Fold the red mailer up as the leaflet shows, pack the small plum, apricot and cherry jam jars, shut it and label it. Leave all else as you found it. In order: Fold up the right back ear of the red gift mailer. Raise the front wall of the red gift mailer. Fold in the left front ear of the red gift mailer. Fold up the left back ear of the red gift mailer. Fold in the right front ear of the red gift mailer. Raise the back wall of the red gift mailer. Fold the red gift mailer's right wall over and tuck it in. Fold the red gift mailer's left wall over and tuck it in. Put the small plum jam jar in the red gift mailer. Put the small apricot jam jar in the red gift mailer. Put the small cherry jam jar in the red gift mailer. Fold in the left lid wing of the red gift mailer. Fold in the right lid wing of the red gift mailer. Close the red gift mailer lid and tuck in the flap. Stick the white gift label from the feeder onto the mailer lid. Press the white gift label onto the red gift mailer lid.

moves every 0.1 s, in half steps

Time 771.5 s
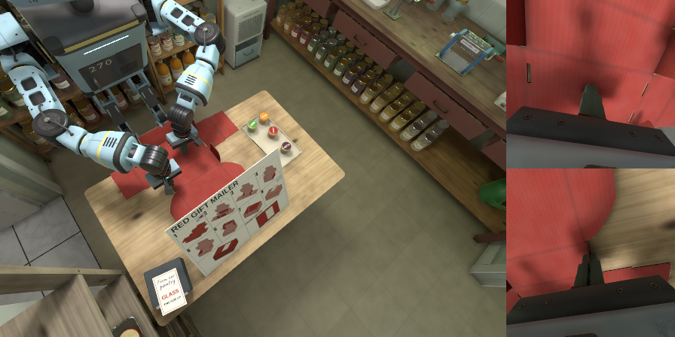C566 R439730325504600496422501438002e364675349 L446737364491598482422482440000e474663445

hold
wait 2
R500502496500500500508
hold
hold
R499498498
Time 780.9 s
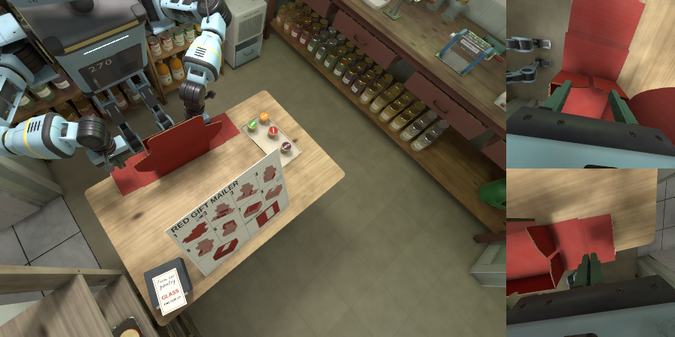C566 R395715336501600497419499441003e320668335 L463720384501600498558498419069e478644457

R419542445509500507495e426514498
R431560453506500504500
R445576462503500503500
R467578477
R486568488
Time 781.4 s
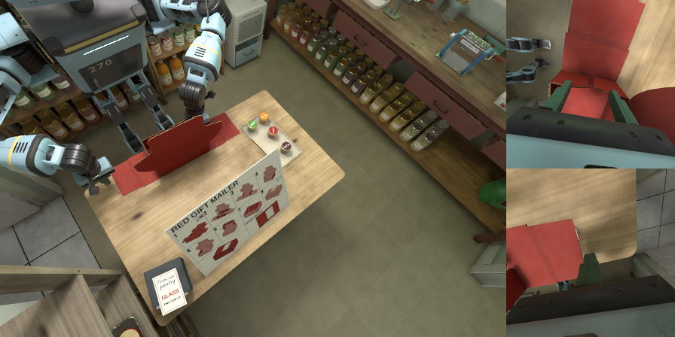C566 R380733326499600501419500441000e305674335 L463720384501600498558498419069e478644457

R498550494
R501532497
R502516499
hold
hold
R505506511501502502500
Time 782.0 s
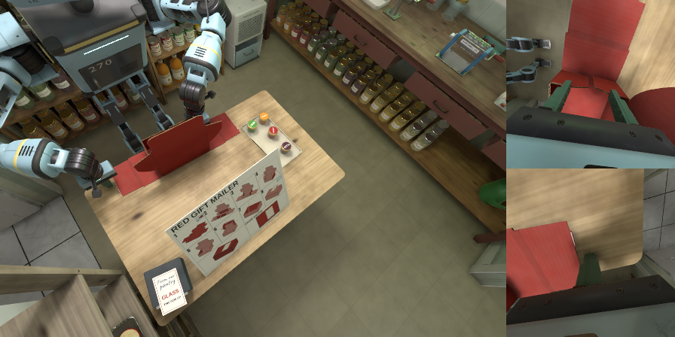C566 R379738326499600501419500441000e304677335 L463720384501600498558498419069e478644457

R508504520501504502500
R514504522
R518502516502502499500
R515492509503500497500
R510482504508500492500
